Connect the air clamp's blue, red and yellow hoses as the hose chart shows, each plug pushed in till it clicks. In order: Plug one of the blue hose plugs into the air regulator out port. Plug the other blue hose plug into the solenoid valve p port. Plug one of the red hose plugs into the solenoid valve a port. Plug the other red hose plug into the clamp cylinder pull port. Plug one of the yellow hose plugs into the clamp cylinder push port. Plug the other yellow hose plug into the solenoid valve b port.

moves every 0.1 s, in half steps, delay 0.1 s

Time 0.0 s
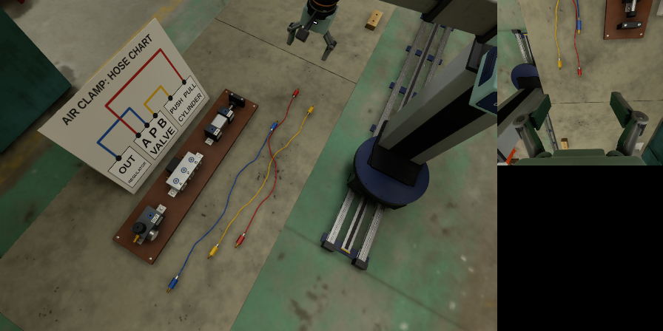C569 R545640395500600500413500549096e569586392

hold
B505500500
B517500500
B533500500
B547500501
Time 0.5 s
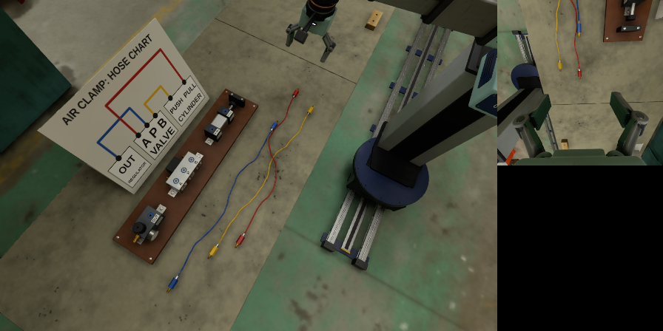C569 R543640392500600500413500549096e568586390

B555500501
B556500500
B550500500
B539500500
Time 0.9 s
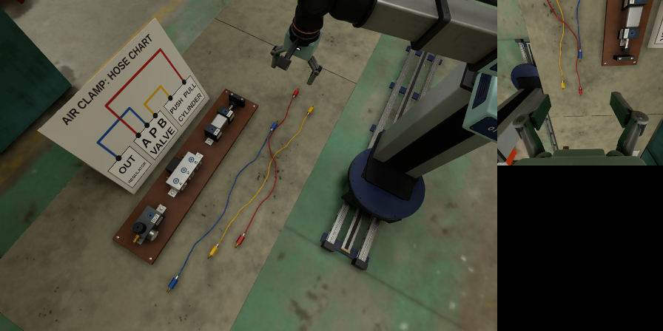C569 R531640371500600500413500549096e557586371

B524500500
hold
hold
hold
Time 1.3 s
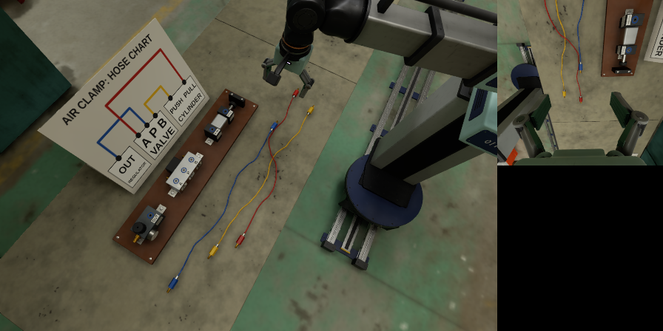C569 R527640364500600500413500549096e551586361

hold
hold
hold
R496504492498506500488
R489508480496514500476
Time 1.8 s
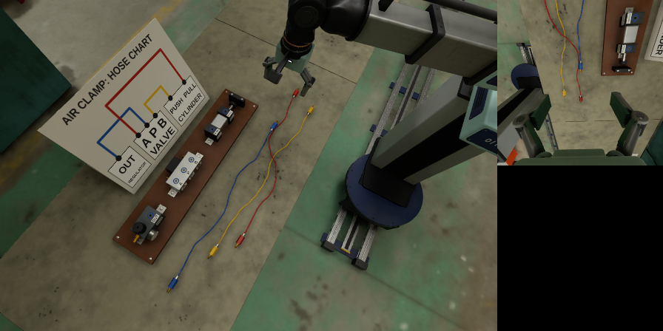C569 R527640364500600500413500549096e552586361

R480512465492524502500
R472516453490534502474
R465520444488542503500
R463522438486546503487
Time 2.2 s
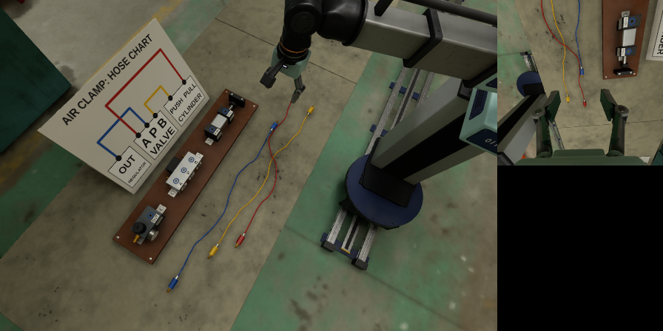C569 R525641359499600497419501559062e550588359

R461524436484546503500
R463524434484546503486
R461524436484548503500
R461524436486548503487
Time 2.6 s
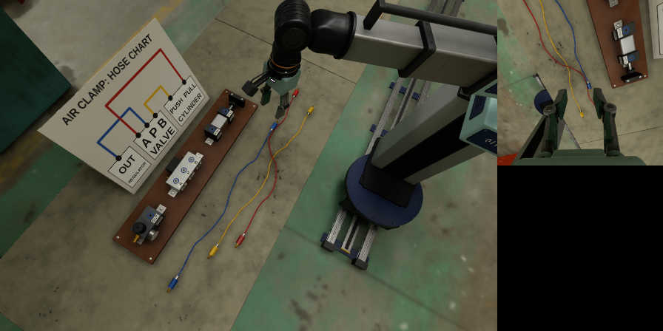C569 R518645349496599489437506578038e546592354

R461524434486548505500
R461524434486548505500
R461524434484548503500
R461524436484548501500
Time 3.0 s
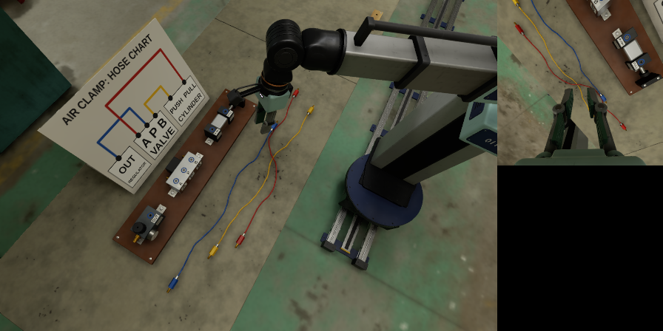C569 R512649338490598483461512591025e542596347

R461524436482546499500
R463524438482546497500
R465522438480546495500
R465522440480546493500
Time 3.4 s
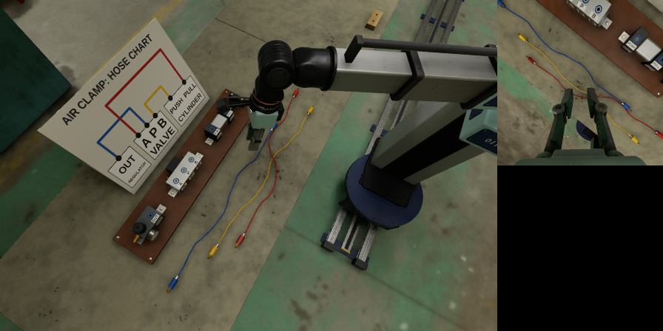C569 R505653327485596477487521597025e539600341

R465520442480544491500
R465522440479544489500
R465522440479544489500
R465522440480544491500
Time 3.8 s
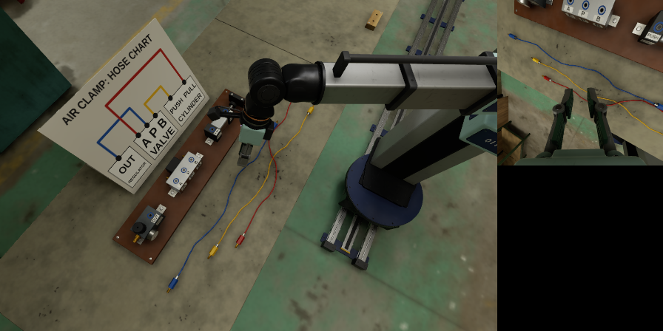C569 R500657317483594471513532594025e534604335

R465522442480544491500
R465520442478544491500
R465522440478544491500
R465522442478544491500
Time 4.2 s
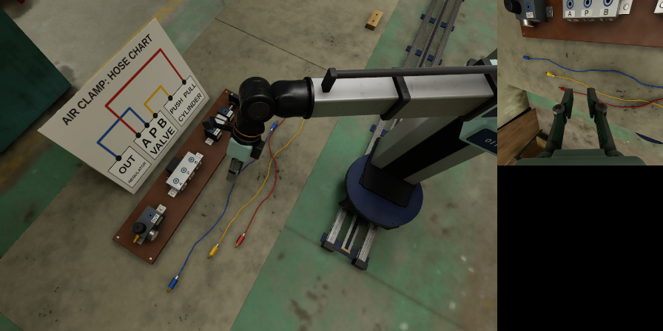C569 R494661307480591465538541583025e530609330

R463522442479544489500
R463520442479544487500
R465520442479542487500
R467520441477542485500
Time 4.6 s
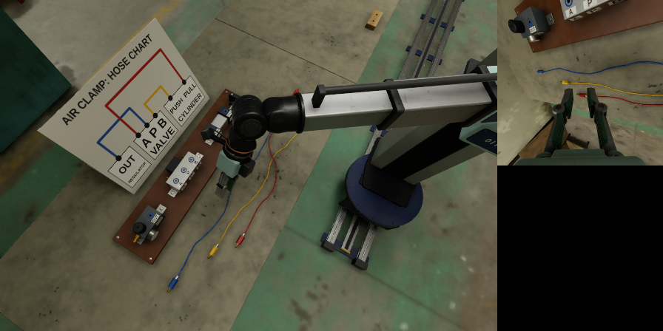C569 R488664297476588459560546565025e526613324

R467522443477542483500
R467522443475540481500
R467520443475540481500
R467520445475538481500
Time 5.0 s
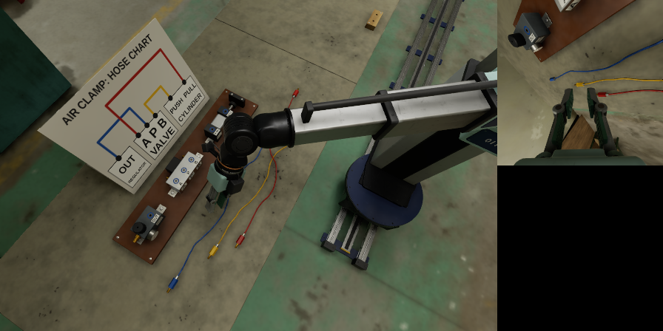C569 R482668288474585454578547542025e522618318

R467520445477540481500
R467520445477540481500
R467520443477540481500
R467518443475538481500
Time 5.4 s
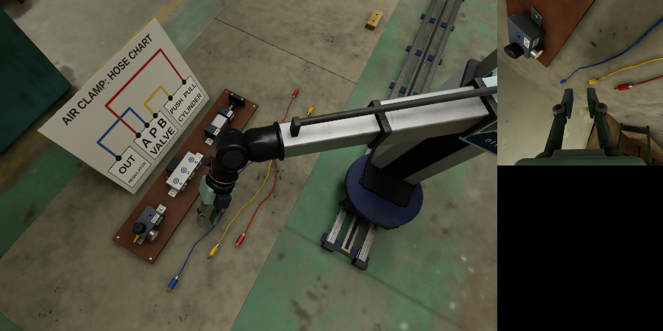C569 R477671279472581449590541517025e517623312

R467520445475538481500
R467520445475538479500
R467522445475540479500
R465522444477538479500
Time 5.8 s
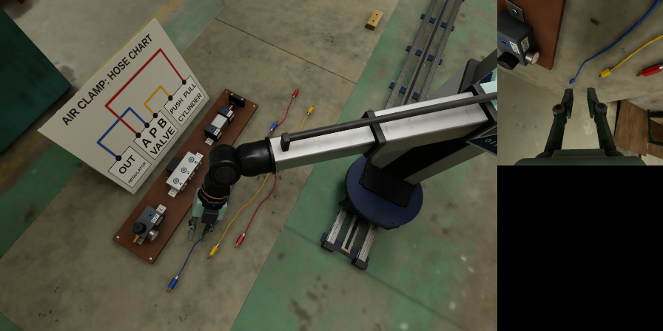C569 R472674271469578445594533494025e513628306

R465528442477538479500
R463532440477538479500
R463540438477536479500
R465542440479532479500
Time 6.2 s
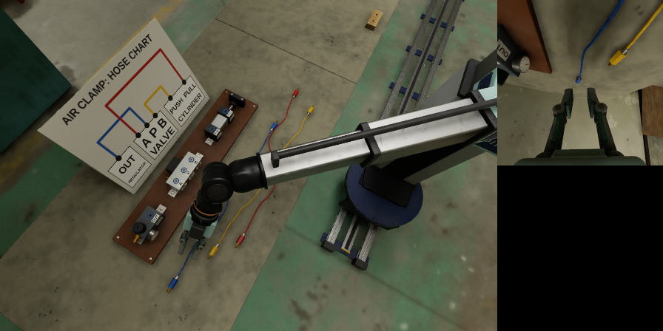C569 R465679260466574442593517466025e509634299

R472536449483524483500
R478528463487516487500
R487516479492510492500
hold
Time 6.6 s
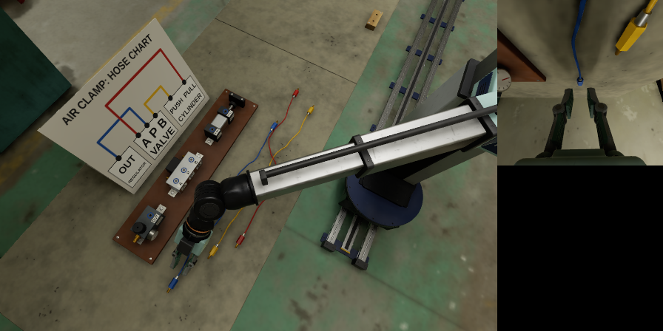C569 R461685252464571440588504452025e505641292

hold
hold
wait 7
R493510486
R485520473
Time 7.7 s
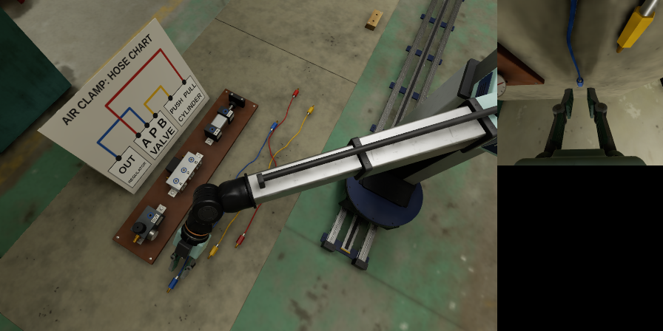C569 R459686250464571439586500449025e504642291

R478532461
R476538459
R481534469
R487526483
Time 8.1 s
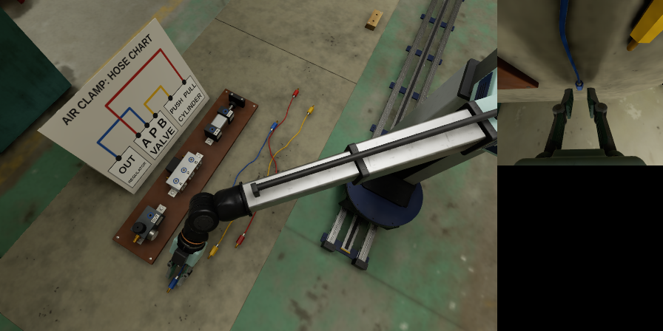C569 R457690244464571439586500449025e501646286

R496516492
hold
hold
R500500500500500498476
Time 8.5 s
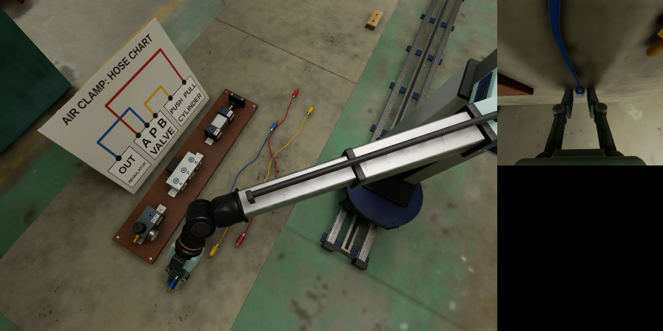C569 R455694242464571439586500449025e499649284

hold
hold
hold
hold
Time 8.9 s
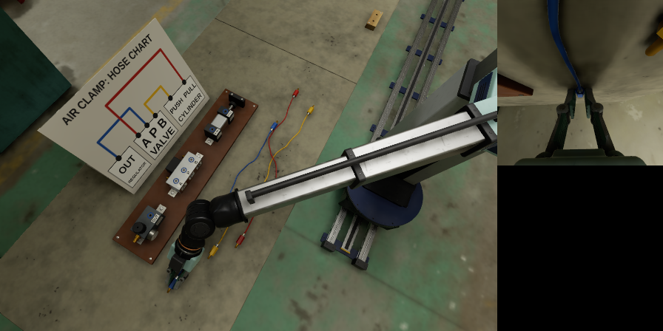C569 R455694242464571439586499449015e499649284

hold
R491492484504498502500
R482484467506494502500
R467470441512492503500
R456460424514488503500
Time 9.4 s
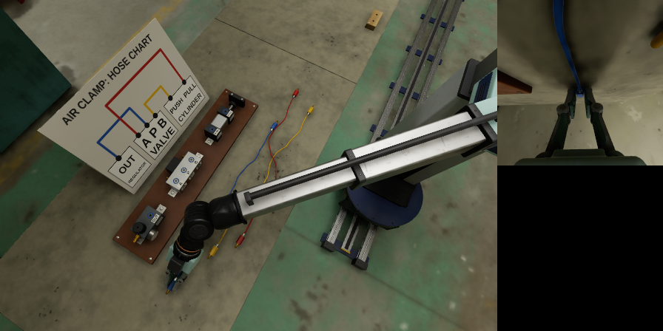C569 R454693241464571439586500450015e498648282

R448448412520486505500
R448440414524482507500
R461436436530478509500
R477436469535474510500
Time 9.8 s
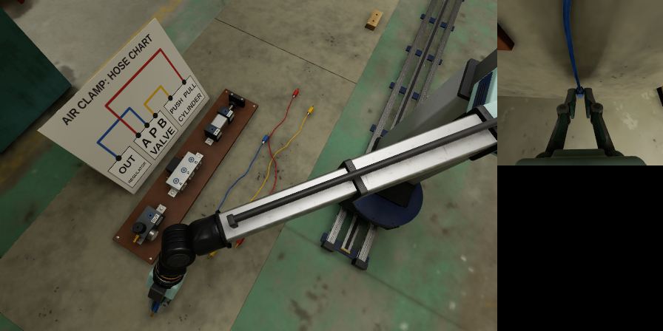C569 R446685227467577445590508458015e488638267

R492438500537472510500
R501442522539472510500
R508448534541472510500
R510454540541472510500
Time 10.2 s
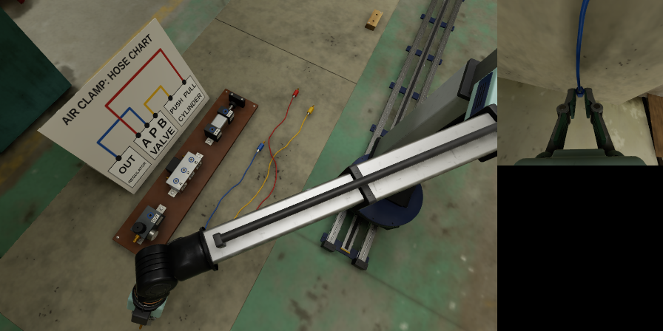C569 R443676224470584455594519472015e484625258

R512466545541472510500
R512476553539472510500
R515486559539472510500
R515494565541470510500
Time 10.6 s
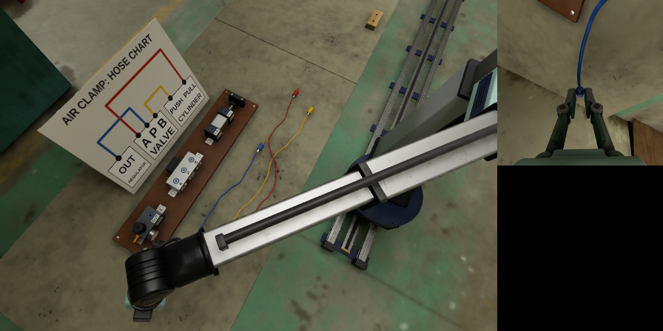C569 R445669232471591472596529496015e485616257

R513496565541470510500
R513496567541472510500
R513496565539472512500
R515496565539472510500
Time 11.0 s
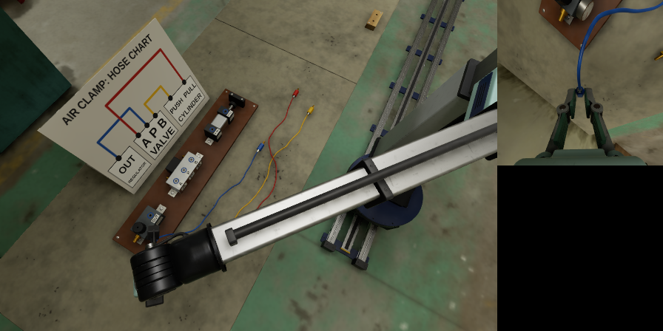C569 R448668242469594488592533519015e489613259

R515496565541472510500
R515496567541472510500
R515496567541472510500
R513496567541470510500
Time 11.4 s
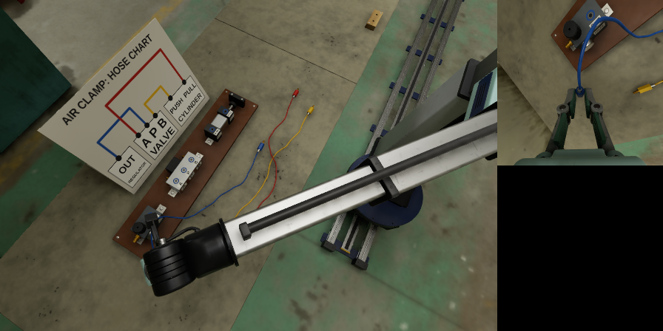C569 R450667253464593503585532541015e494613261

R513496565541470510500
R511496566541472512500
R503500564539472512500
R493504562539472512500
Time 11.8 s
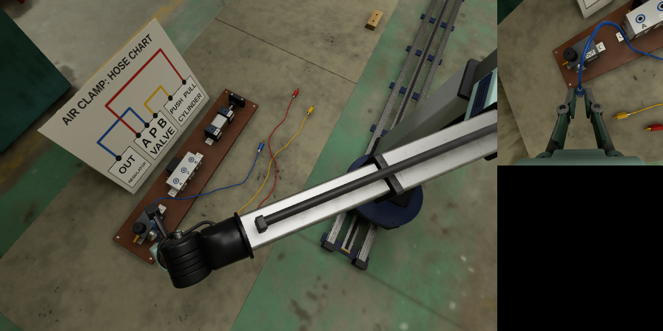C569 R452666263457589516576526560015e500615264

R475514561541472510500
R461520558541472510500
R446526553539474510500
R438528545534476508500
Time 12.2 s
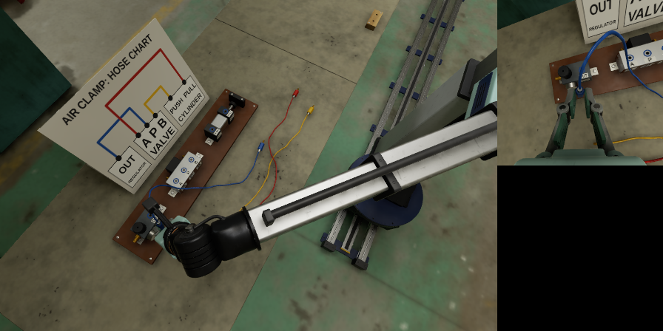C569 R449668275447580529562513578015e503621268

R444526535526480507500
R457518524520484505500
R477510515
hold
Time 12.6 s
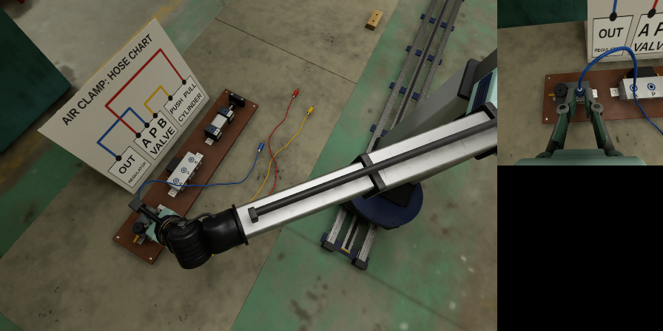C569 R441672281441573534552502585015e498629270

hold
hold
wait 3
R498508502502500500500
R498514502
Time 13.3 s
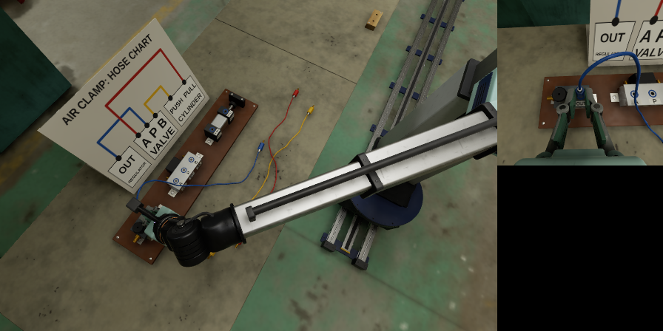C569 R439673282439571535550500587015e497630271

R498520502
R500518502
R500516500
R500514500
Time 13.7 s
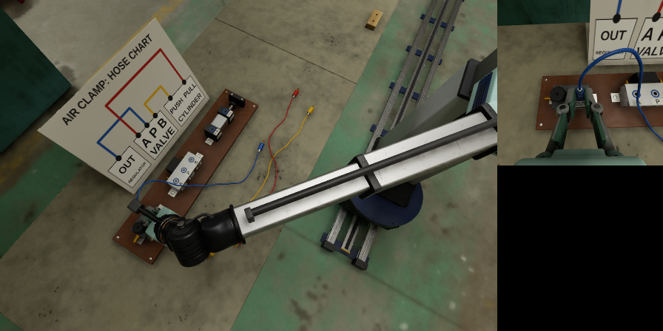C569 R439675283439571536550499587015e497632271

R498518500
R498522500500500498500
R496526502
R496528502498500496500
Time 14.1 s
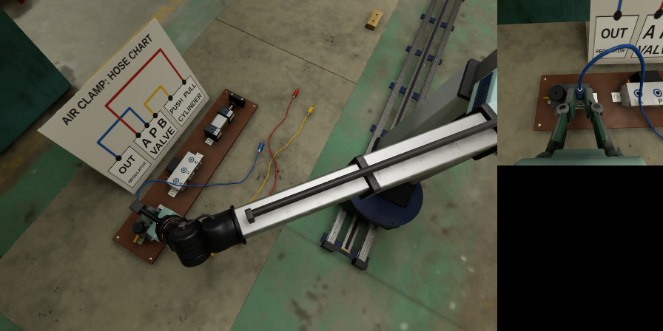C569 R439677283438570536550499587015e497634271

R496530502
R496534502
R496534502
R496524502
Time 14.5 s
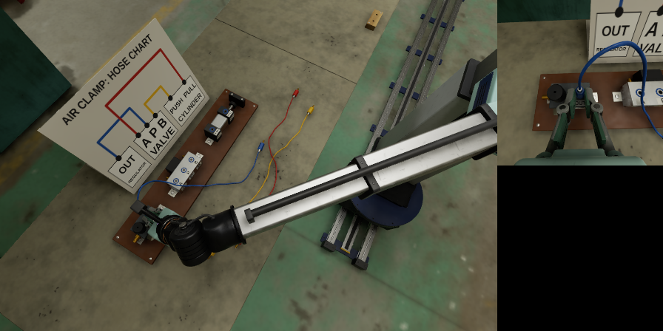C569 R439678283438570535549499587015e497636271

R498516500
R498508500500500498500
R500502500
R500498500
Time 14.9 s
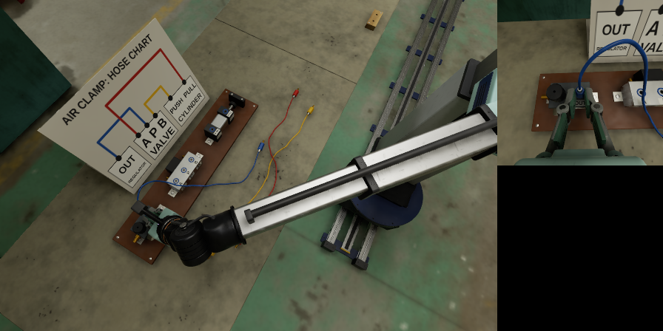C569 R439679283438570536549499587015e497636271

R500496500
hold
hold
R500496500500500500510
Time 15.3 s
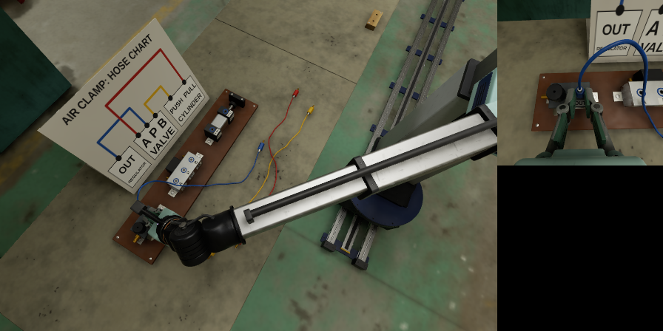C569 R439679283439571536549499587015e497636271

R500496500500500500509
hold
R500498500
hold
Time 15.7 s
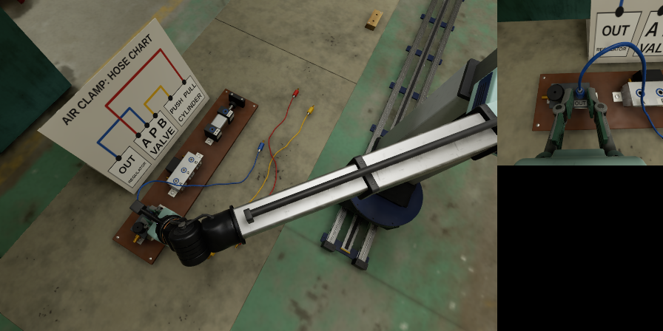C569 R439678283439571535549499587024e497635271

hold
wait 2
R516494491502498498500
R533488480502496496500
R557476467505490488500
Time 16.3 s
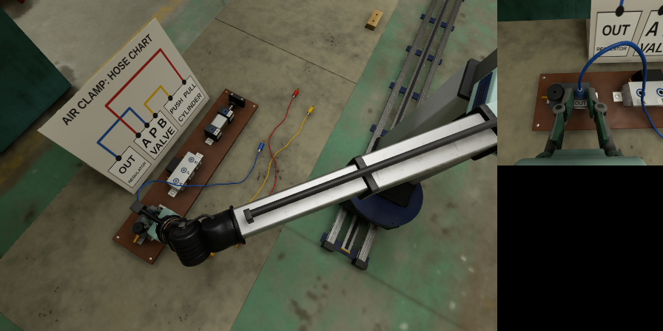C569 R439678283439571536549499587024e497635271

R570468459507482480500
R574464459511476469500
R570464463512472465500
R565470473514470463500
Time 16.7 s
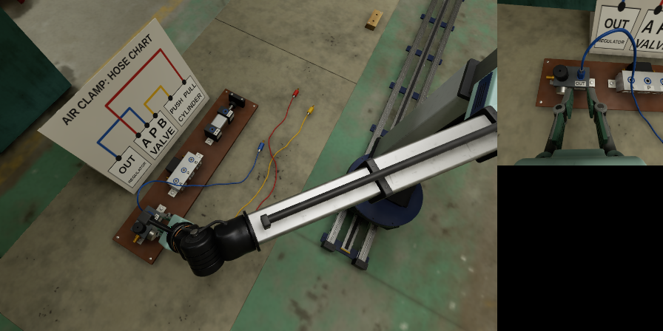C569 R449674276443575533541491591024e505629267

R559474481514470463500
R558482497514470461500
R555490513514470461500
R554498534514470461500
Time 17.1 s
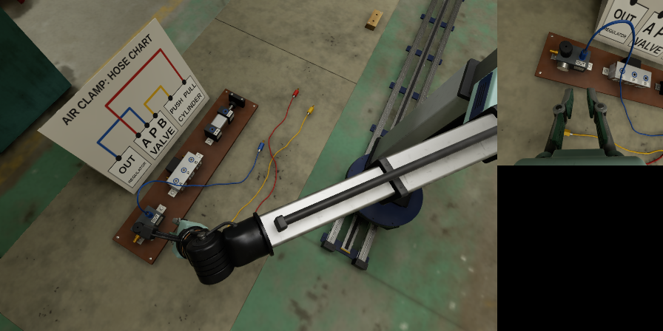C569 R460669273454583531522477595024e509620265

R552504548514470461500
R551510558514470461500
R549512562514470463500
R549512564514470463500
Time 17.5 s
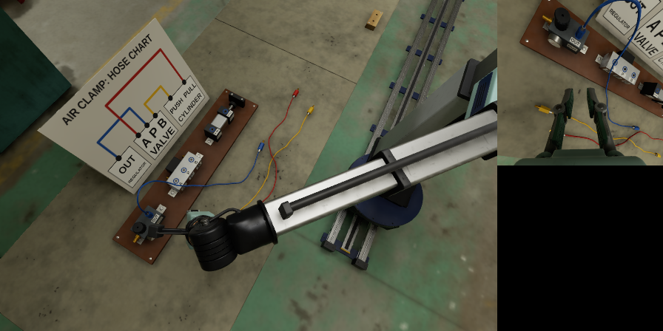C569 R468669278466589531502467595024e510617271

R551512564514470463500
R551512564514470461500
R549512564514470461500
R549512564514470461500
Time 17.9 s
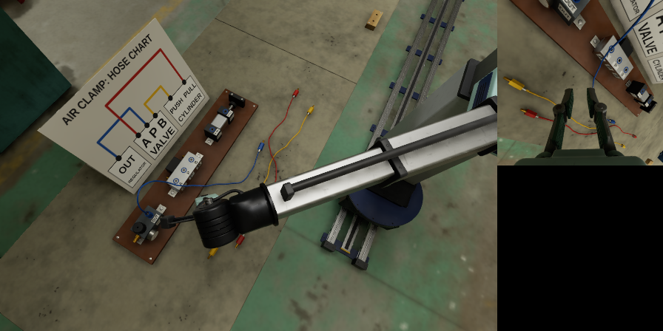C569 R477671290481592534475462589024e511618279

R549512562514470461500
R551510564514470461500
R549510564514470461500
R551510564514470463500
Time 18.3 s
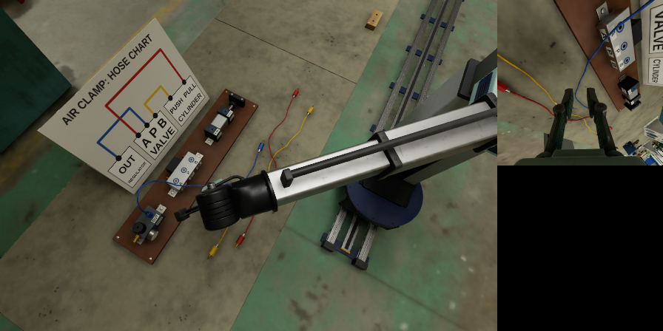C569 R485673301495592540451463579024e512620286

R549512562514470463500
R549512564514470463500
R549512564514470461500
R549510564514470461500
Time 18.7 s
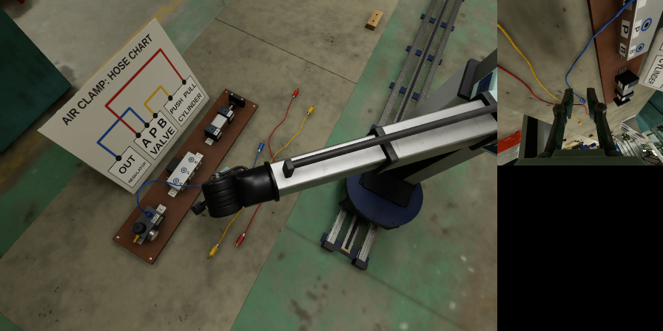C569 R493675311507588547431470566024e514623291

R551510564514470461500
R551516566514470463500
R553524568514470463500
R553534570514472465500
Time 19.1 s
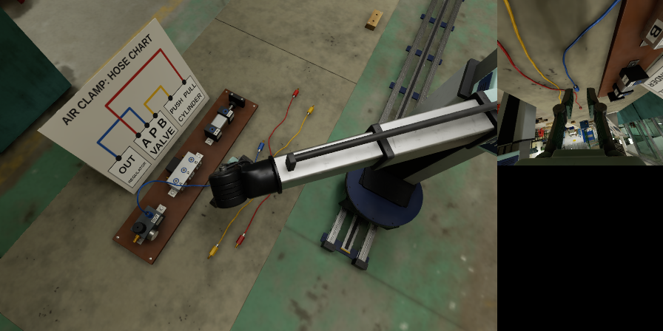C569 R502677322516581556415482550024e517628296

R549538566514474467500
R543538556511480473500
R532532541507484482500
R519520525504492490500
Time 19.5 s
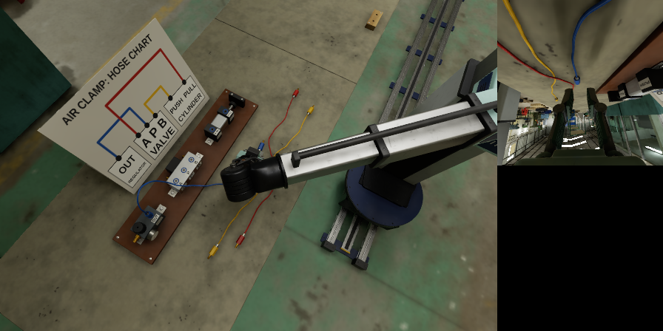C569 R510683333522573565407496536024e522637302

hold
R502502504502498498500
R500500500
hold
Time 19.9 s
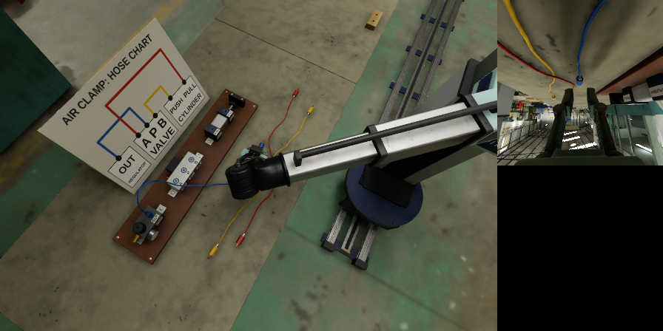C569 R513686336523571567405500532024e524641304

hold
hold
R505512512500504500500
R507524524500508500500
R512536535500510500500
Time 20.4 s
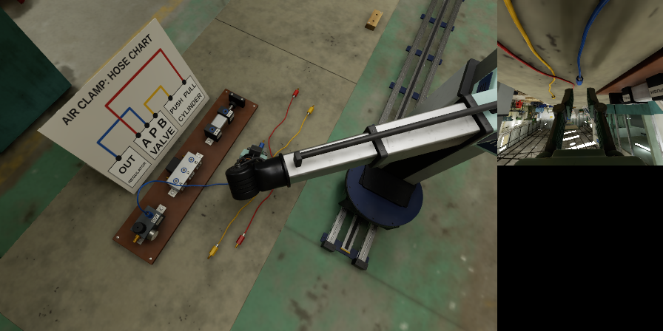C569 R513686336523570567405500532024e524641304

R512540537500510500500
R511536528
R507528516
R502516506
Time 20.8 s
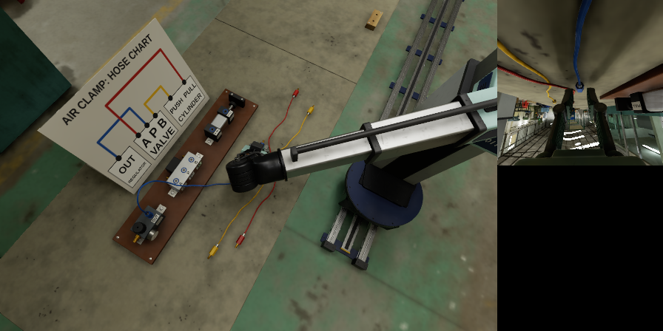C569 R515692342526570566407500537024e524647309

hold
hold
R500500500500500500476
hold
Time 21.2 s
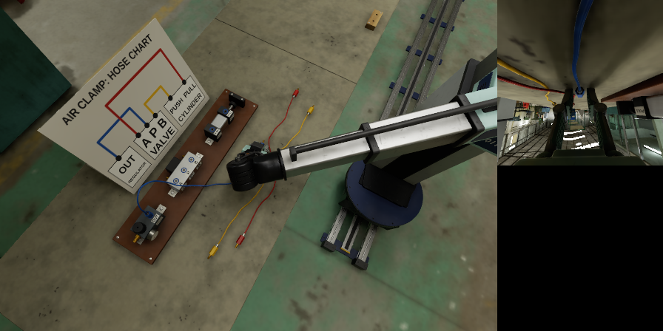C569 R515694343527570566407500538024e524648310

hold
hold
hold
hold
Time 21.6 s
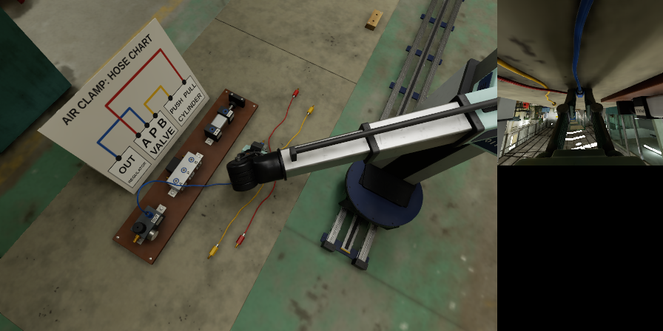C569 R515694343527570566407500538015e524648310

R496484496498504504500
R490464490496508508500
R479438481495514516500
R471422475491518522500
R465428470489524531500
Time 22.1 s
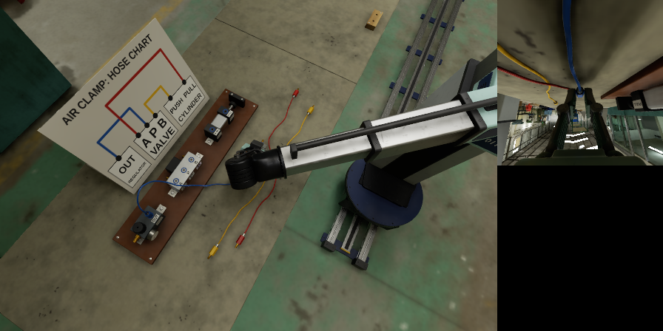C569 R513689342526573564409497541015e523643310

R462442468488526535500
R462464466488530537500
R462478466488530537500
R462486466488530537500
